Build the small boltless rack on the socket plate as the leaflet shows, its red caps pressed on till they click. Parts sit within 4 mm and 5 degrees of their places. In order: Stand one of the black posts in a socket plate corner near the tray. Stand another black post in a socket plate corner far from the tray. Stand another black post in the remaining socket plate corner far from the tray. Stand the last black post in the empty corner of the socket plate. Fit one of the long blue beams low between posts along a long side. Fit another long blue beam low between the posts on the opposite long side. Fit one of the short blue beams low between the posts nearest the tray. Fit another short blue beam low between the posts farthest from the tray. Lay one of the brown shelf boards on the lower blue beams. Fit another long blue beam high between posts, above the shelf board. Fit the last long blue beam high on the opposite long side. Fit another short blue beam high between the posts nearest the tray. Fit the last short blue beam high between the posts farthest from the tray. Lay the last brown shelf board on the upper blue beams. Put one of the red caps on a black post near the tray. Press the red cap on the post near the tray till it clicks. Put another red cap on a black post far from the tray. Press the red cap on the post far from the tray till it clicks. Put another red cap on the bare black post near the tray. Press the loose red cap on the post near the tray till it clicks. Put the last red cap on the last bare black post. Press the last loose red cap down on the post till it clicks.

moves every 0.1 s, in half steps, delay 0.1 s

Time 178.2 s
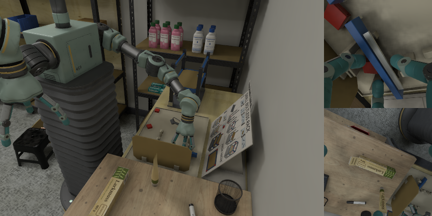C534 R414590360500600500539500592142t500418647i571541647m429541647e352563349 L530684426491596472528529591039t500528647i524487646m477486646e492603494

hold
Lt500495500i498501501m502502501
Lt500488500i492505501m508505501
Lt500494498i495503498m506504498
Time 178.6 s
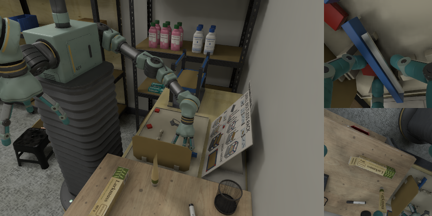C534 R414590360500600500539500592142t500418647i571541647m429541647e352563349 L530684426492595472528530591034t500526647i521487646m479488647e491604494

Lt500487495i485509493m516509492
Lt500485493i482511490m519511489
Lt500486494i485509492m515509491
Lm510509494
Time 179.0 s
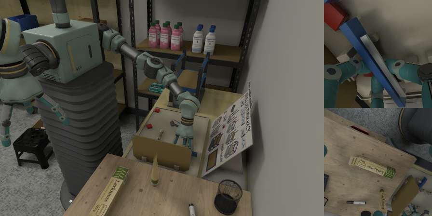C534 R414590360500600500539500592142t500418647i571541647m429541647e352563349 L530685426492596472528529591011t500517645i508492642m493492642e491604494

Li493508495
hold
hold
hold
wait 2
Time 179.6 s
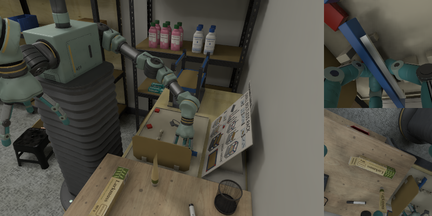C534 R414590360500600500539500592142t500418647i571541647m429541647e352563349 L530685426492596472528529591009t500517645i507492642m494492642e491604494

L493494505
hold
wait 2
L499474512
L499450518
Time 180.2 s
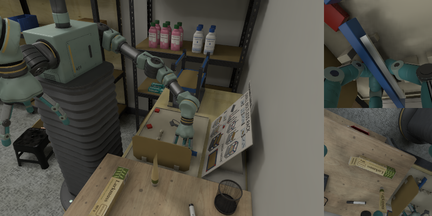C534 R414590360500600500539500592142t500418647i571541647m429541647e352563349 L530684426492596472528529591009t500517645i507492642m494492642e492603495

L505422531
L504408544500502500500
L510404572500504500500t500486494i491509493m509510493
L513408599500508500500t500484492i488511491m512511491
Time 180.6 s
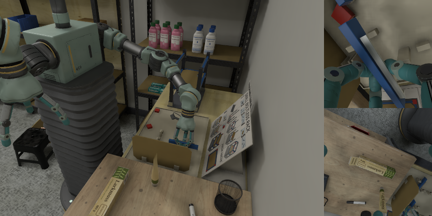C534 R414590360500600500539500592142t500418647i571541647m429541647e352563349 L531671431492596472529529591009t500517645i507492642m494492642e501593508

L517418622500508500500t500483491i486512489m514513489
L515424629500508500500t500483491
L514428631500506500500
L513430632500506500500
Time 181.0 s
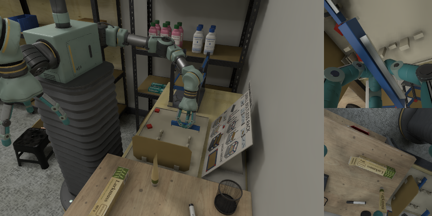C534 R414590360500600500539500592142t500418647i571541647m429541647e352563349 L534657452491596472533529590008t500516644i506492642m495492642e507582532

L511428633
L508428632500504500500
L506428631
L506428631
